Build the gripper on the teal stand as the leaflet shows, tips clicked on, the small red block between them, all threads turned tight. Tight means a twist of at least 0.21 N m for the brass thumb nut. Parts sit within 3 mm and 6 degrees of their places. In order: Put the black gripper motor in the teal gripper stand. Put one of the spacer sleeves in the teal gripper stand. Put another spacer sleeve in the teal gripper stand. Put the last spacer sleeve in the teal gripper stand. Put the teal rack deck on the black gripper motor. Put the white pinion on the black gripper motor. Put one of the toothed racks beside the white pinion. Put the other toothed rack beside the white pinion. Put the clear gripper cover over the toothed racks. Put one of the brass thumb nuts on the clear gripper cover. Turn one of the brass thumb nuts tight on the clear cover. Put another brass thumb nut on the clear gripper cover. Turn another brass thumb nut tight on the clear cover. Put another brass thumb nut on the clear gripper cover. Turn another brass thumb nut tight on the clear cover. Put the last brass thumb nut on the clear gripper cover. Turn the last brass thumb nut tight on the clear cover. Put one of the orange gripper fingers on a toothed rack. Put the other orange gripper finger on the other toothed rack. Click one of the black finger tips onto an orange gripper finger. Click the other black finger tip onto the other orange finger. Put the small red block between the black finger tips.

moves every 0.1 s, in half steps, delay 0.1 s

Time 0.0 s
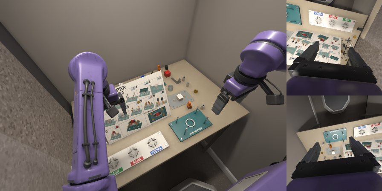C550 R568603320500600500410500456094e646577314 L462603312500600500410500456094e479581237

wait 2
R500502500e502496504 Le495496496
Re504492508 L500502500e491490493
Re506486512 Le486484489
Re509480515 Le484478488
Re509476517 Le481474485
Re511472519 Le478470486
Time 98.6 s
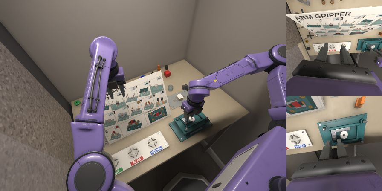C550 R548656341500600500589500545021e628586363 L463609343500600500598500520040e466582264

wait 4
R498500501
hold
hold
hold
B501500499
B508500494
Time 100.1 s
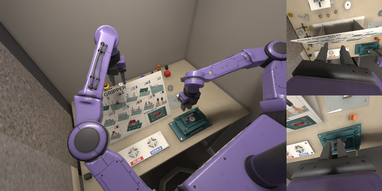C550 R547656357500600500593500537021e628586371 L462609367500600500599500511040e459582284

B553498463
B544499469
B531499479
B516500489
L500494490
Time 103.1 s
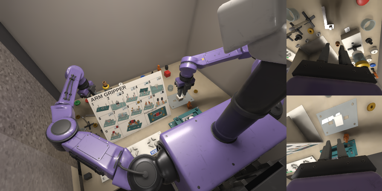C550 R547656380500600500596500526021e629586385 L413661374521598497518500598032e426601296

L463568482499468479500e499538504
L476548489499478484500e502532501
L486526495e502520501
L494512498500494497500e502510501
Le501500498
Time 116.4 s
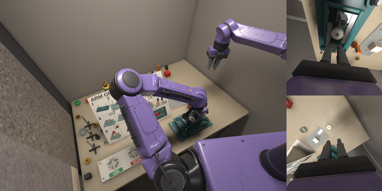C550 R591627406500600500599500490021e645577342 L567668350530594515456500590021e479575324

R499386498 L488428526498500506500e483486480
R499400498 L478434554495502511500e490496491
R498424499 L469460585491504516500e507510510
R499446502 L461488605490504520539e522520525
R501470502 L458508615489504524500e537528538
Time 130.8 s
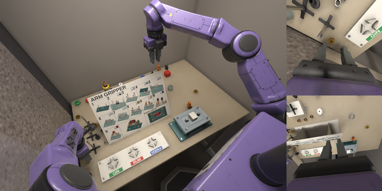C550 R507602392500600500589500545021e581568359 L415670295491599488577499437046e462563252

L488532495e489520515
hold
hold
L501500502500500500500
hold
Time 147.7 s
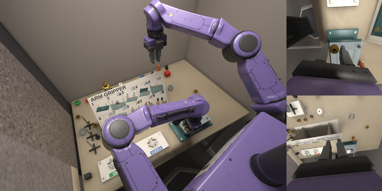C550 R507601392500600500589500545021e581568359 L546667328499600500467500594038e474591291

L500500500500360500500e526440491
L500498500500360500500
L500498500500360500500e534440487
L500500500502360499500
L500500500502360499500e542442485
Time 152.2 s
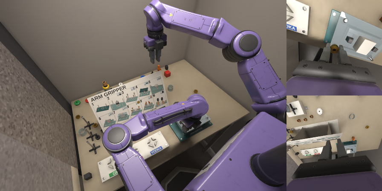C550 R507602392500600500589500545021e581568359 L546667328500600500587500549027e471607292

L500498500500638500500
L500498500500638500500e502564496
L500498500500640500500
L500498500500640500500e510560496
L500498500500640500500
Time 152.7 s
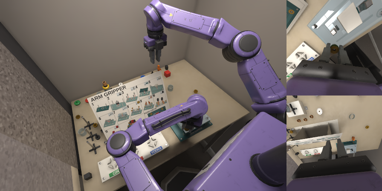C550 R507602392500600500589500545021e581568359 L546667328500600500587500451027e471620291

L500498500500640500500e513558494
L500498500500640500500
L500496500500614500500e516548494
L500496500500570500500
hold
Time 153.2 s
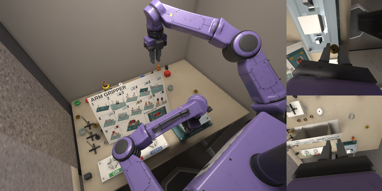C550 R507602392500600500589500545021e581568359 L545667328499600500510500401027e474632290

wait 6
L502494499
hold
hold
L502492499499500498510
hold
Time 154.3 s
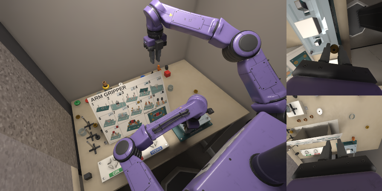C550 R507602392500600500589500545021e581568359 L545667328499600500503500400027e474634290

L500498500500494500500
L500502500500456500500
L500502500500412500500e484464503
L500500500500380500500
L499500498500368500500e487444506
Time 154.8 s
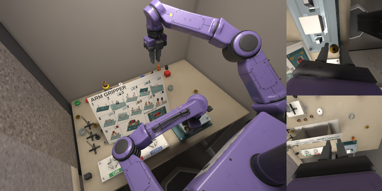C550 R507602392500600500589500545021e581568359 L546666328500600500524500403037e473630291

L499498498500366500500
L500498500500364500500e490444504
L500498500500364500500
L500500500500362500500e493448501
L500500500502362499500
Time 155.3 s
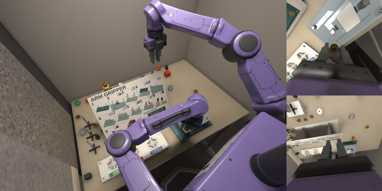C550 R507602392500600500589500545021e581568359 L546666328500600500594500466037e471618292

L500500500502364499500e496448498
L500498500500364500500
L500498500500364500500e506442500
L500498500500364500500
L500500500500364500500e509444498
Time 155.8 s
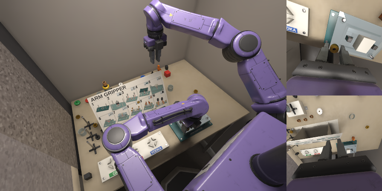C550 R507602392500600500589500545021e581568359 L546666328500600500579500562037e471605292

L500500500500364500500
L500500500499364498500e512444495
L500498500500364500500
L500498500500362500500e518442493
L500498500500362500500
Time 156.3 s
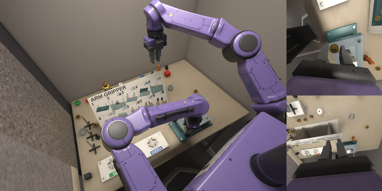C550 R507601392500600500589500545021e581568359 L546666328500600500490500599037e473593291

L500500500502364499500e523442490
L500500500502364499500
L500500500500364500500e531442489
L500498500499364498500
L500498500499364498500e541442486
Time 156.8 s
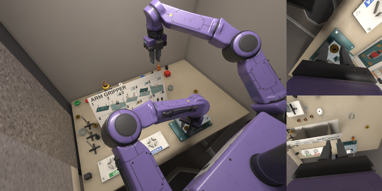C550 R507601392500600500589500545021e581568359 L546666328500600500410500544037e479579289

L500498500500364500500e544442483
L500500500500364500500
L500500500500362500500e552444481
L500500500500364500500
L500498500500364500500e561450479
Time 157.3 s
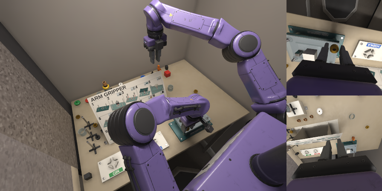C550 R507601392500600500589500545021e581568359 L546666328500600500415500448037e489567286

L500498500500364500500
L500500500502364499500e565458478
L498500501503370500500
L498500501500408500500
L498500501500452500500
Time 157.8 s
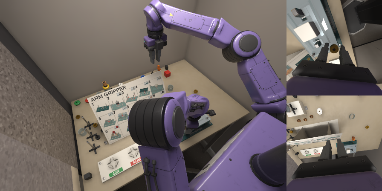C550 R507601392500600500589500545021e581568359 L546666328500600500498500400037e503557281

L500498500500484500500
L499500498500496500463
hold
L500500500
hold
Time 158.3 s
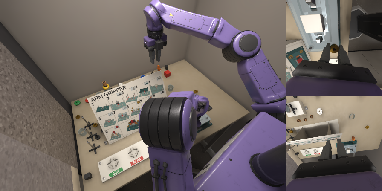C550 R507601392500600500589500545021e581568359 L546666328500600500520500402027e507555280

L500500500500508500500
L500500500500546500500e471514509
L500500500500590500500
L500500500500620500500e432538522
L500500500500632500500
L500500500500636500500e427550523
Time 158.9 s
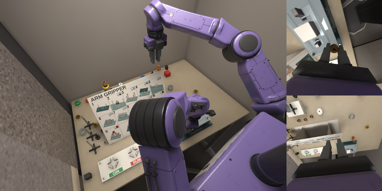C550 R507601392500600500589500545021e581568359 L546666328500600500479500402027e500558282

L500500500499638498500
L500500500499638498500e435558522
L500500500499638498500e439562521
L500500500500636500500e445564519
L500500500500636500500
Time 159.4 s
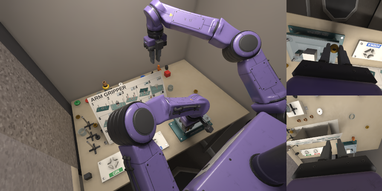C550 R507601392500600500589500545021e581568359 L546666328500600500406500466027e486569286

L500500500500636500500e456564514
L500500500500638500500
L500500500500638500500e462566511
L500498500500638500500
L500498500500636500500e471566509
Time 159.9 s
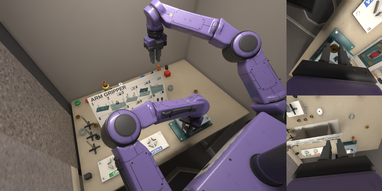C550 R507601392500600500589500545021e581568359 L546666328500600500421500562027e477582289

L500498500500638500500
L500498500500638500500e480566507
L500498500500638500500
L500498500500636500500e485566505
L500498500500636500500
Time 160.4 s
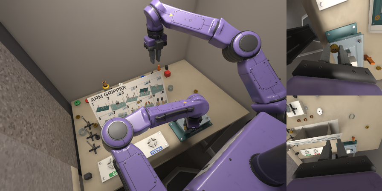C550 R507602392500600500589500545021e581568359 L546666328500600500511500599027e472596291

L500498500500638500500e491562502
L500498500500638500500e493562501
L500498500500638500500
L500498500500638500500e500562500
L500498500500638500500
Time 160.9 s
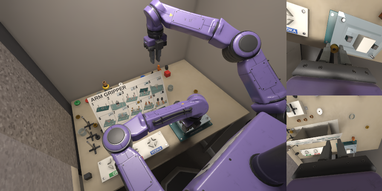C550 R507601392500600500589500545021e581568359 L546667328500600500590500543027e470609292

L500498500500638500500e503562497
L500498500500638500500
L500498500500638500500e507558496
L500498500500638500500e513560497
L500498500500638500500
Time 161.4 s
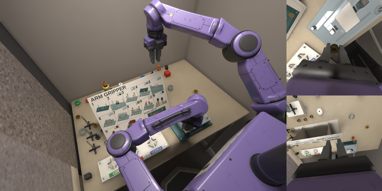C550 R507602392500600500589500545021e581568359 L546667328500600500584500446027e471621291

L500498500500636500500e516558494
L500498500500630500500
L500498500500592500500
L500498500499550498500
hold
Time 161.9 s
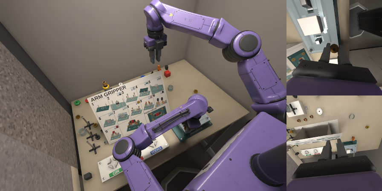C550 R507601392500600500589500545021e581568359 L546667328499600500506500400027e474633290

hold
L500498500500500500500
hold
hold
L500498500500500500511
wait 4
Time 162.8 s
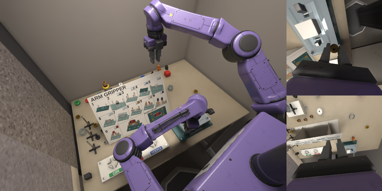C550 R507601392500600500589500545021e581568359 L546667328500600500498500400027e474634290

hold
L500500497500476500500
L500500497500434500500e493476504
L500500500500394500500
L500500500500374500500e487450506
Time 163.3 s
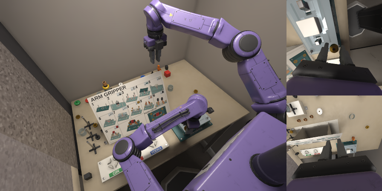C550 R507602392500600500589500545021e581568359 L546666328500600500512500401038e474632290

L500500500500366500500
L500498500500366500500e487448503
L500498500500364500500
L500498500500364500500e491446502
L500500500500364500500
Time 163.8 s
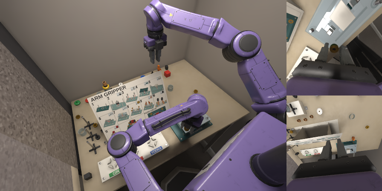C550 R507602392500600500589500545021e581568359 L546666328500600500588500453038e471620291

L500500500502366499500e496444501
L500498500502366499500e496444498
L500498500500366500500
L500498500500364500500e506442500
L500500500500364500500
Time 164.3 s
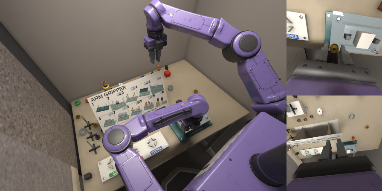C550 R507601392500600500589500545021e581568359 L546666328500600500588500548038e470608292

L500500500500364500500e509446498
L500500500500366500500
L500498500500366500500e512442495
L500498500502366499500
L500498500502364499500e518442493
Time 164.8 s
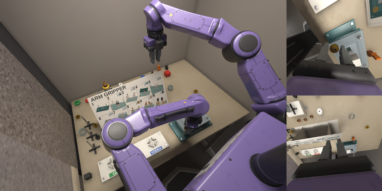C550 R507602392500600500589500545021e581568359 L546666328499600500507500600038e473595291

L500500500499364498500
L500500500499364498500e525442492
L500500500500364500500
L500500500500366500500e532440488
L500498500500366500500e534442487
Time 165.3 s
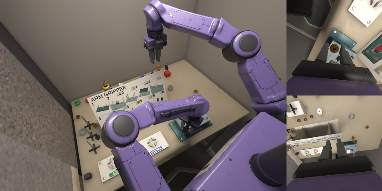C550 R507601392500600500589500545021e581568359 L546666328500600500420500559038e478582290

L500498500500366500500
L500498500500364500500e544442483
L500500500500364500500
L500500500502364499500e550446481
L500498500502366499500
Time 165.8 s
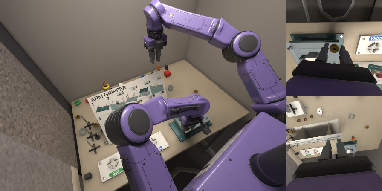C550 R507602392500600500589500545021e581568359 L546666328500600500406499465038e487569287

L500498500502366499500e558450479
L499500498500366500500
L500500500500364500500e565458478
L500500500500388500500
L500498500500430500500
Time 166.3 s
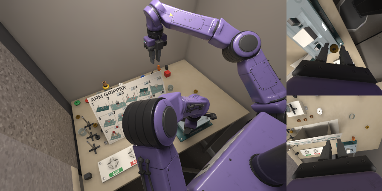C550 R507601392500600500589500545021e581568359 L546666328500600500479500402038e500558282

L498500501
hold
L500500500500500500463
hold
hold
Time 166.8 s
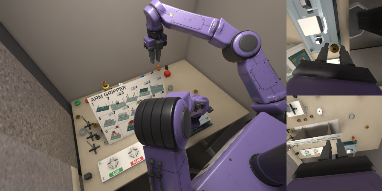C550 R507602392500600500589500545021e581568359 L545666328500600499510500400027e504556281

hold
L500500500502526499500
L500500500500570500500e461520513
L500500500500610500500
L500500500500632500500e429544522
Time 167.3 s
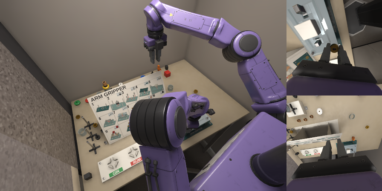C550 R507601392500600500589500545021e581568359 L545666328499600500487500401026e502557281

L502500499500638500500
L502500499499640498500e429556522
L502500499499640498500
L502500499499640498500e436564521
L502498499499640498500
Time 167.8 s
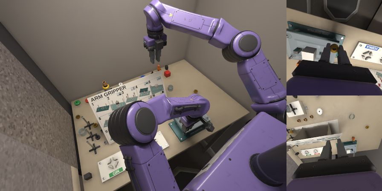C550 R507602392500600500589500545021e581568359 L546666329499600500409500459026e489567286

L502498499500642500500e448568516
L500498500500642500500
L499498498500640500500e458570513
L499498498500640500500
L499498498498640501500e469568511
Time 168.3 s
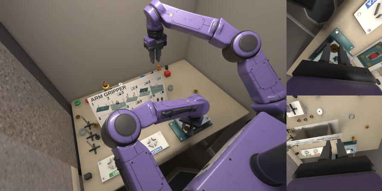C550 R507601392500600500589500545021e581568359 L546666329500600500419500558026e478581289

L499498498498642501500
L499498498500642500500e477566507
L499498498500642500500e482568507
L499498498500640500500
L499498498500640500500e487564503
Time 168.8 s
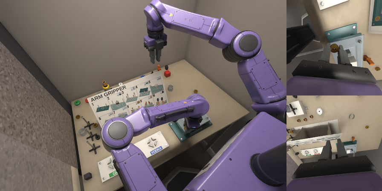C550 R507601392500600500589500545021e581568359 L546667328500600500510500600026e472595291

L500498500500640500500
L500498500500642500500e494562502
L500498500500642500500e494562502
L500498500500642500500
L500498500500640500500e503562500
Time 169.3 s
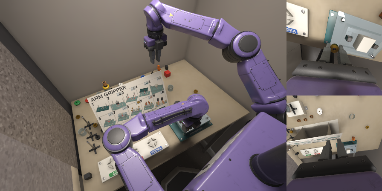C550 R507601392500600500589500545021e581568359 L546667328500600500591500542026e470608292

L500498500500630500500
L500498500500612500500e503552497
L500498500500596500500
L500498500500588500500
L500498500500584500500e506536498
